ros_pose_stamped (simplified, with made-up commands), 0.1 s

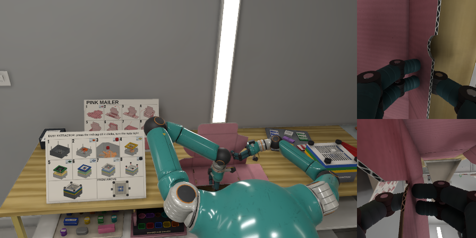R 591 -90 93, 10 94 -32, -100 10 -1, 0, tips 0 -12 129, 12 3 127, -12 5 130. L 428 33 40, 36 -1 -93, -93 1 -36, 0, tips 0 13 145, 12 -3 144, -12 -2 143. Base. Camera -580 338 944, 87 -11 -48, -11 -99 3
right_pose: {position: {x: 0.5914, y: -0.0904, z: 0.0932}, orientation: {x: -0.548, y: 0.600, z: 0.388, w: 0.435}}
right_gripper: {position: 0.0000}
right_thumb: {thumb_x: 0.0000, thumb_y: -0.0118, thumb_z: 0.1292}
right_index: {index_x: 0.0115, index_y: 0.0032, index_z: 0.1274}
right_middle: {middle_x: -0.0115, middle_y: 0.0054, middle_z: 0.1296}
left_pose: {position: {x: 0.4280, y: 0.0333, z: 0.0399}, orientation: {x: -0.691, y: 0.700, z: -0.129, w: 0.127}}
left_gripper: {position: 0.0000}
left_thumb: {thumb_x: 0.0000, thumb_y: 0.0126, thumb_z: 0.1454}
left_index: {index_x: 0.0115, index_y: -0.0028, index_z: 0.1440}
left_middle: {middle_x: -0.0115, middle_y: -0.0024, middle_z: 0.1433}
base: {forward: 0.0000, left: 0.0000, turn_left: 0.000}

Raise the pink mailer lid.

right_pose: {position: {x: 0.6195, y: -0.0897, z: 0.0914}, orientation: {x: -0.482, y: 0.636, z: 0.443, w: 0.409}}
right_thumb: {thumb_x: 0.0000, thumb_y: -0.0019, thumb_z: 0.1230}
right_index: {index_x: 0.0115, index_y: -0.0023, index_z: 0.1252}
right_middle: {middle_x: -0.0115, middle_y: -0.0017, middle_z: 0.1244}
left_pose: {position: {x: 0.4422, y: 0.0352, z: 0.0339}, orientation: {x: -0.694, y: 0.700, z: -0.118, w: 0.121}}
left_thumb: {thumb_x: 0.0000, thumb_y: -0.0073, thumb_z: 0.1359}
left_index: {index_x: 0.0115, index_y: 0.0069, index_z: 0.1399}
left_middle: {middle_x: -0.0115, middle_y: 0.0056, middle_z: 0.1401}
